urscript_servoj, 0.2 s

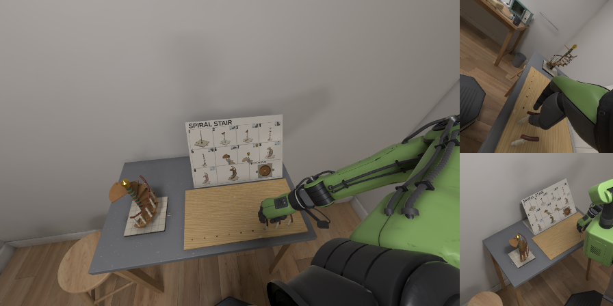R joints -59 98 119 6 44, 304 -293 92, 10 3 -99, 46 89 7, 5, tips 15 32 125, 15 61 125, 6 43 75, -10 40 66. Torso joints 771. Base. Head -29 46. Camera 121 -39 727, 61 -33 -72, -48 -88 0
servoj([-1.0282, 1.7157, 2.0695, 0.0969, 0.7616])
rq_move(242)
set_thumb([0.015, 0.032, 0.125])
set_index([0.015, 0.061, 0.125])
set_middle([0.006, 0.043, 0.075])
set_ring([-0.010, 0.040, 0.066])
set_torso([0.771])
set_base([0.000, 0.000, 0.0000])
set_head([-0.4986, 0.8006])

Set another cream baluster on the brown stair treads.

servoj([-1.0265, 1.7183, 2.0725, 0.0941, 0.7639])
rq_move(241)
set_index([0.015, 0.062, 0.125])
set_ring([-0.010, 0.040, 0.065])
set_torso([0.758])
set_base([0.000, 0.000, -0.0001])
